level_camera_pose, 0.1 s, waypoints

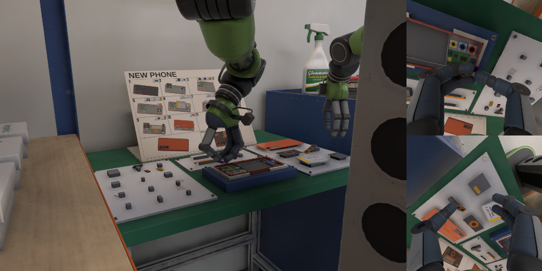R 375 184 844, 0 100 0, -5 0 -100, 65, tips 0 -42 146, 12 40 147, -12 40 147. L 39 225 681, -5 100 -3, -77 -6 -64, 0, tips 0 9 130, 12 -9 132, -12 -5 130. Base. Camera 271, 0 23 97, 100 2 0
R594546461500600500495500400065t500500500i500500500m500500500 L510556420495600497423494436000t500500500i500500500m500500500 B500500500

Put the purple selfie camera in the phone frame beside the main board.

L511558420495600497423494436001t500498498i500504498m500499500 B501500500
